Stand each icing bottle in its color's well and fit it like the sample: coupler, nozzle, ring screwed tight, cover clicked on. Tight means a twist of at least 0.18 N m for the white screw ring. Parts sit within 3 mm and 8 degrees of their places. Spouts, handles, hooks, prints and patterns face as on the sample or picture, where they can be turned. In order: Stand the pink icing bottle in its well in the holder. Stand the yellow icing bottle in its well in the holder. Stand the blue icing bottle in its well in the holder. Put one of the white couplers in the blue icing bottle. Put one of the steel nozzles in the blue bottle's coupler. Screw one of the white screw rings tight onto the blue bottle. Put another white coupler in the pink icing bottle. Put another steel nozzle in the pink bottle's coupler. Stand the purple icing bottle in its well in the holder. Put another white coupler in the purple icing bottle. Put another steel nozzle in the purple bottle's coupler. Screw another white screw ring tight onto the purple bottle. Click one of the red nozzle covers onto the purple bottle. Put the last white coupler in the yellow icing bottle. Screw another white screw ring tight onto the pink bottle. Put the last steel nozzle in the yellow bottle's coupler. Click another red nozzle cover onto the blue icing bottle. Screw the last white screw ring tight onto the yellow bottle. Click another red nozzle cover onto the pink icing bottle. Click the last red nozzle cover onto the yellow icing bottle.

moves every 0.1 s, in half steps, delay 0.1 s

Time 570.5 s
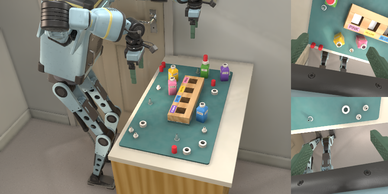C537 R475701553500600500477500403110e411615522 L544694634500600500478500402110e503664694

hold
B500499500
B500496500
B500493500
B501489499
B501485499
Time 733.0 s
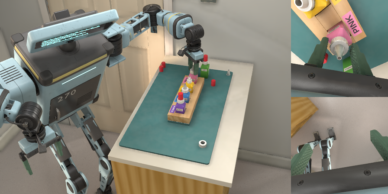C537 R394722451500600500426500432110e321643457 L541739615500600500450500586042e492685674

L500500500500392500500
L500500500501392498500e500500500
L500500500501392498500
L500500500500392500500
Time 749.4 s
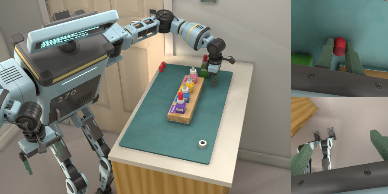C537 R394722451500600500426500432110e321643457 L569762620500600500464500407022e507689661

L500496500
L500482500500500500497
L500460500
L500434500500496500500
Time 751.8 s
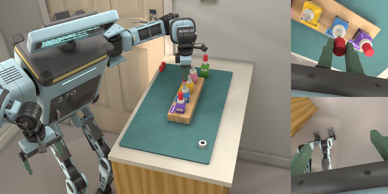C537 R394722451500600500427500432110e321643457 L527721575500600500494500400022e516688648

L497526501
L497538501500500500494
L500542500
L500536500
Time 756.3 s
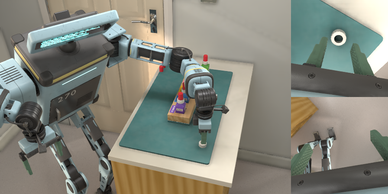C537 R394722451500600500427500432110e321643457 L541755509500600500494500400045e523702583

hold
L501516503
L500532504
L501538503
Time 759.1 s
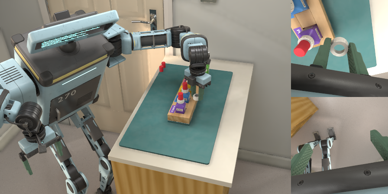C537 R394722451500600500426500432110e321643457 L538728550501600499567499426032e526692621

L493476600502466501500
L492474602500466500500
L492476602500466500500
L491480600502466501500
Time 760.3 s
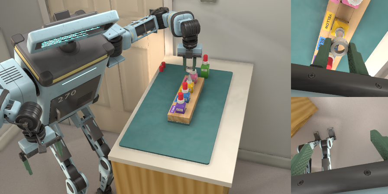C537 R394722451500600500426500432110e321643457 L534723595500600500598500482032e504686663

L502512501
L501524503
L501538503
L500548500
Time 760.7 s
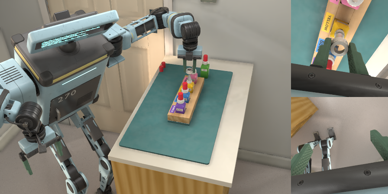C537 R394722451500600500427500432110e321643457 L534727595500600500598500481032e504686664

L500546500
L500534500
L500524500
L500518500
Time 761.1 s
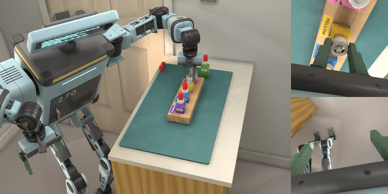C537 R394722451500600500427500432110e321643457 L534736595500600500598500481032e503686665

L500512500
L500508500
hold
hold
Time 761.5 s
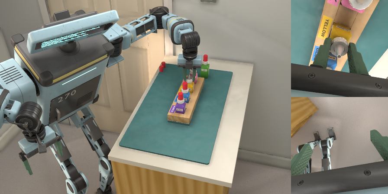C537 R394722451500600500427500432110e321643457 L534738596500600500598500481032e503686665

L500502500498544499500
L500504500498588499500
L500504500500604500500
L501504498500606500500e503506499
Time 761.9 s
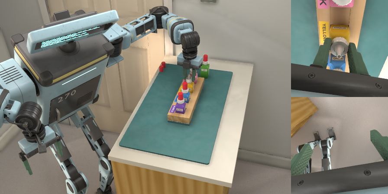C537 R394722451500600500426500432110e321643457 L534738596500600500582500443032e502685665

L500506500500606500500
L500504500500608500500
L500506500500606500500
L499506502500606500500
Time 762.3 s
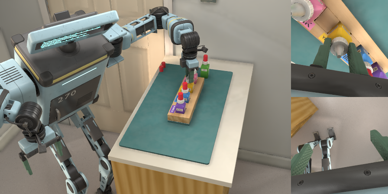C537 R394722451500600500426500432110e321643458 L535738595501600500517500401032e502686665

L499506502500608500500
L499506502502608501500
L499506502502606501500e503506499
L499506502502606501500
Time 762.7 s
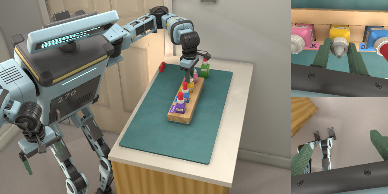C537 R394722451500600500426500432110e321643458 L534738595501600499441500419032e502685665

L501506503502606501500
L500506504502606501500
L500506504502606501500
L500506504503606499500
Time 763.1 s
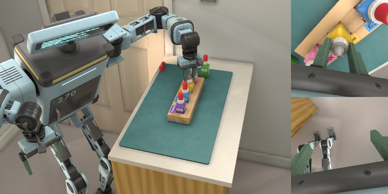C537 R394722451500600500426500432110e321643458 L534738595500600499401500485032e502686665

L501506503503606499500
L503506503502608501500
L503506503502606501500e502506501
L503506503503606499500
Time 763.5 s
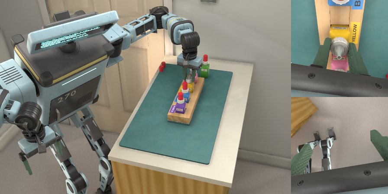C537 R394722451500600500426500432110e321643458 L534738595500600499420500560032e502686665

L503506503501608498500
L501506503501608498500
L501506503501608498500
L503506503502608501500
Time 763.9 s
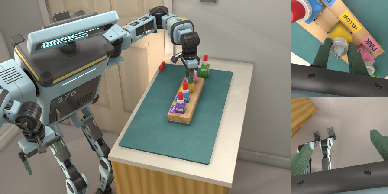C537 R394722451500600500427500432110e321643458 L534738595500600499487501599032e502686665

L504506501502606501500
L502506501501606498500
L502506501501606498500e501506503
L502506501500598500500
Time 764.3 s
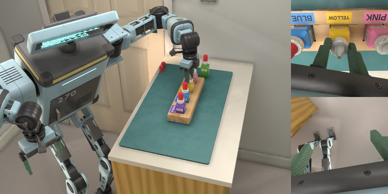C537 R394722451500600500427500432110e321643458 L534739595500600500562500579032e502685665

L502506501500562500500
hold
hold
hold
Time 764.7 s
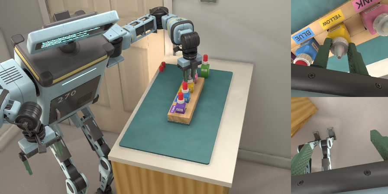C537 R394722451500600500426500432110e321643458 L534739596500600500586500551032e502686665

L503504499500456500510
L503502499500408500500
L501502498501390498500
L500498500501390498500
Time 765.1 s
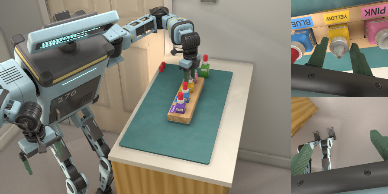C537 R394722451500600500426500432110e321643458 L535739595500600500557500583042e502686665

L499498502500390500500
L500498500500390500500
L500500500500390500500e502506501
L500500500500390500500
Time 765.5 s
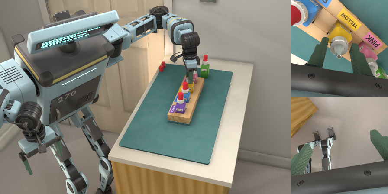C537 R394722451500600500426500432110e321643458 L534739595500600500477500597042e502685665

L500500500500390500500
L500500500500390500500
L500500500500390500500
L500500500500390500500
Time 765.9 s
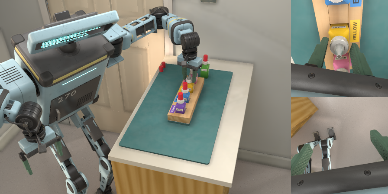C537 R394722451500600500427500432110e321643458 L534739595501600500413500549042e502686665

L500500500500388500500
L500500500500390500500
L500500500500390500500e501506503
L500500500500390500500
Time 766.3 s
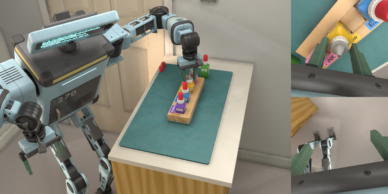C537 R394722451500600500426500432110e321643458 L534739595500600500405500469042e502685665

L500500500500390500500
L500500500500390500500
L500500500498388499500
L500500500498390499500
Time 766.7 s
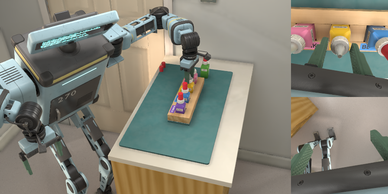C537 R394722451500600500426500432110e321643458 L534739595500600500459500409042e502686665

L500500500500390500500
L500500500500390500500
L500500500500390500500e502506501
L500500500500390500500
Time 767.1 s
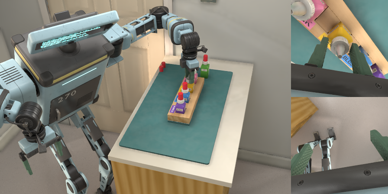C537 R394722451500600500426500432110e321643458 L534739595500600500540500408042e502685665

L500500500500390500500
L500502500500390500500
L500500500498390499500
L500500500498396499500
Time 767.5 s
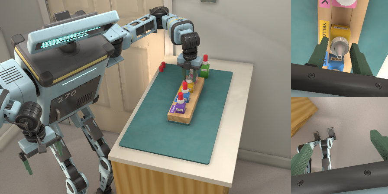C537 R394722451500600500426500432110e321643458 L534739595500600500595500467042e503686665

L500500500500436500500
L500500500500476500500
hold
hold
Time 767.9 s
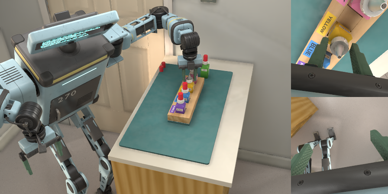C537 R394722451500600500427500432110e321643458 L535739595500600500600500507042e502685665

L500500500500548500487
L500500500500594500500
L500500500500608500500e502506501
L500500500500610500500
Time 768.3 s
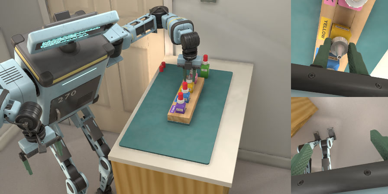C537 R394722451500600500426500432110e321643458 L534739595500600500593500463032e502685665

L500502500500610500500
L500502500502610501500
L500504500503610499500
L501504503500610500500
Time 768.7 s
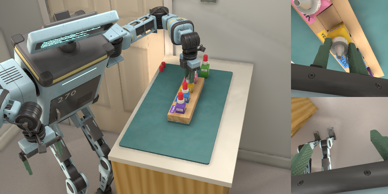C537 R394722451500600500426500432110e321643458 L534739595500600500535500406032e502686665

L501504503500610500500
L499504502500610500500
L499504502502610501500e502506501
L499504502502610501500
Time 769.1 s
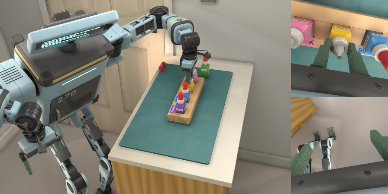C537 R394722451500600500426500432110e321643457 L534739595500600499455499411032e502685665

L501504503500610500500
L501504503500610500500
L501504503503610499500
L501504503503612499500
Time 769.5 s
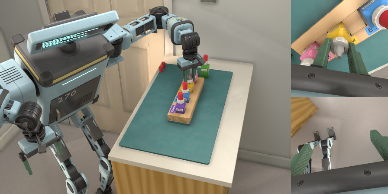C537 R394722451500600500427500432110e321643458 L534739595500600499404500473032e502686665

L501504503502612501500
L499504502500610500500e501506503
L499504502501610498500
L501504503501610498500
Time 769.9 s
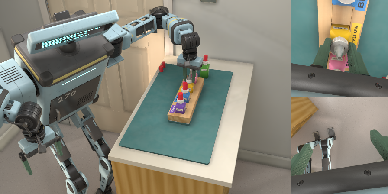C537 R394722451500600500427500432110e321643458 L534739595500600499415501553032e502686665

L501504503502610501500
L501504503502610501500
L501504503500610500500
L501504503500610500500
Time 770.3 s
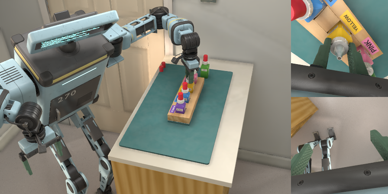C537 R394722451500600500426500432110e321643457 L534739595500600500482500598032e502686665

L502504501501610498500
L502504501501612498500e502506501
L502504501500612500500
L502504501500602500500
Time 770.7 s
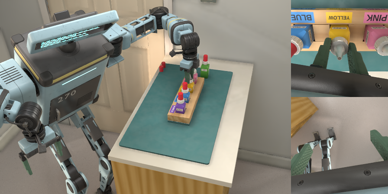C537 R394722451500600500427500432110e321643458 L534739595500600500561500579032e502686665

L500504500500564500500
hold
L500504500500504500500
hold
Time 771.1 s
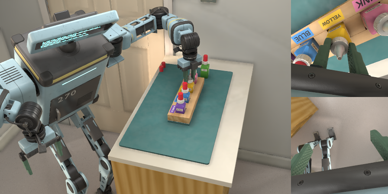C537 R394722451500600500427500432110e321643458 L534739595500600500586500550032e502686665

hold
L500502500500452500511
L500502500500408500500
L500500500500390500500
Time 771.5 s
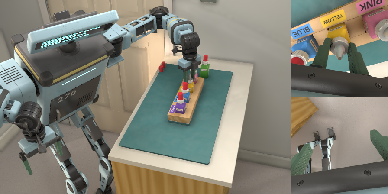C537 R394722451500600500426500432110e321643458 L534739595500600500573500568040e502686665

L500498500500390500500
L500498500500392500500
L500500500500390500500e502506501
L500500500500390500500
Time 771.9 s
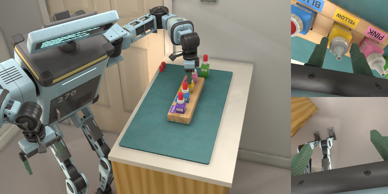C537 R394722451500600500426500432110e321643458 L534739596500600500500500600043e502686665

L501500498500390500500
L500500500500392500500
L500500500500392500500
L500500500500390500500
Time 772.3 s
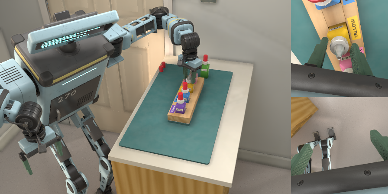C537 R394722451500600500427500432110e321643458 L534739595500600500427500568043e502686665

L500500500500392500500
L500500500500392500500
L500500500500390500500e502504501
L500500500500390500500
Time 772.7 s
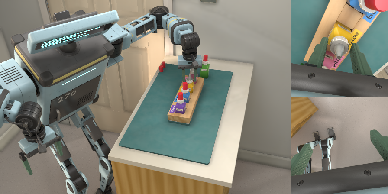C537 R394722451500600500426500432110e321643458 L534739595500600500400500493043e502685665

L500500500500392500500
L500502500500392500500
L500500500500390500500
L500498500500390500500
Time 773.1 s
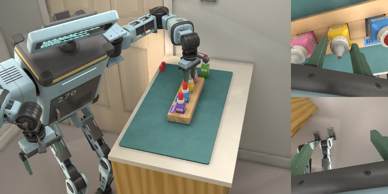C537 R394722451500600500426500432110e321643457 L534739595500600500437500422043e502686665

L500500500500392500500e502504501
L500500500500390500500
L500500500498398499500
L500500500500436500500
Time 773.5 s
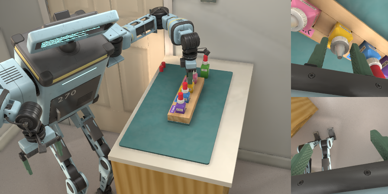C537 R394722451500600500427500432110e321643457 L534739595500600500514500401043e503686665

hold
hold
hold
L500502500500546500487
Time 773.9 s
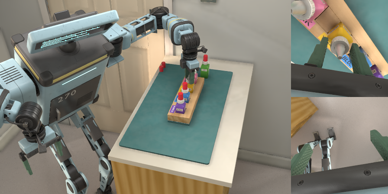C537 R394722451500600500427500432110e321643457 L534739595500600500532500405043e503686665

L500502500500592500500
L500500500500606500500
L500500500500608500500
L500502500500610500497e500506504
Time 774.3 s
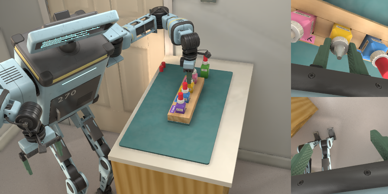C537 R394722451500600500427500432110e321643457 L534739595500600500469500405032e503686665

L500502500500610500500
L500502500500610500500
L499504502500610500500
L499504502500610500500
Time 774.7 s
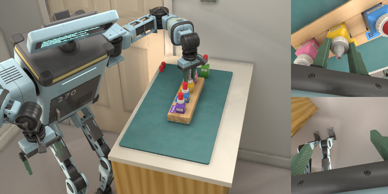C537 R394722451500600500426500432110e321643457 L534739595500600500409500458032e502686665

L501504503502604501500
L500500500500472500500
L501500498
hold
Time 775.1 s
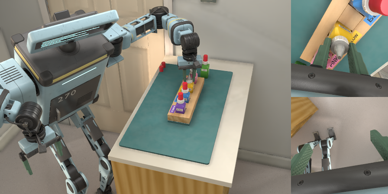C537 R394722451500600500427500432110e321643457 L534740595500600500401500485032e502686665

hold
hold
L500500500500512500495
L500502500500526500500
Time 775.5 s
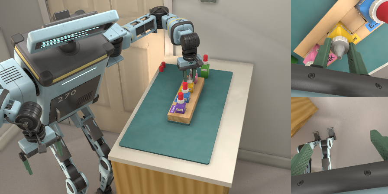C537 R394722451500600500427500432110e321643457 L534740595500600500403500476031e502686665

L500502500500532500500
L500502500500532500500
L500502500500534500500
L500502500500536500500
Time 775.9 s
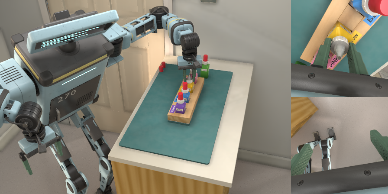C537 R394722451500600500427500432110e321643457 L534740595500600500400500498031e502685665

L500500500500492500500
hold
hold
hold
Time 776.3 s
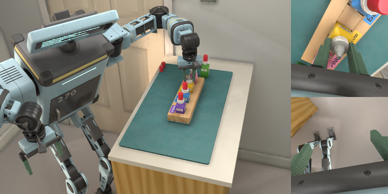C537 R394722451500600500426500432110e321643457 L534740595500600500400500497031e502685665

hold
L500500500500500500512
hold
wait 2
L500496500
